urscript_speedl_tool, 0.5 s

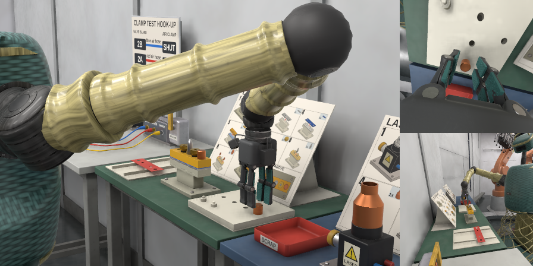R 141 459 1369, -1 100 0, 85 1 53, 39. Camera 520, 0 21 98, 100 0 0

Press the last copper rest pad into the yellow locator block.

speedl(in_tool([-0.002, 0.000, 0.026, -0.01, -0.01, 0.02]), a=5)
rq_move(166)
